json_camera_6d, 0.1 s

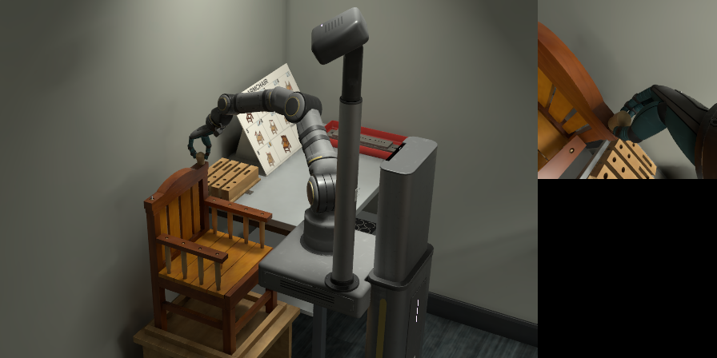R -219 -75 2798, 1 88 47, -93 -17 33, 23, tips 11 20 104, 18 56 105, 4 55 105. Base. Camera 1782, 0 -88 -47
{"arm": {"position": [-0.219, -0.075, 2.798], "rotation": [-0.374, 0.438, -0.817, -0.927, -0.168, 0.335], "gripper": 0.023, "thumb": [0.011, 0.020, 0.104], "index": [0.018, 0.056, 0.105], "middle": [0.004, 0.055, 0.105]}, "base": [0.000, 0.000, 0.000]}

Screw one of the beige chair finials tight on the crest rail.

{"arm": {"position": [-0.218, -0.074, 2.799], "rotation": [-0.793, 0.287, -0.537, -0.609, -0.366, 0.704], "gripper": 0.008, "thumb": [0.014, 0.034, 0.101], "index": [0.017, 0.045, 0.102], "middle": [0.004, 0.050, 0.103]}, "base": [0.000, 0.000, 0.000]}
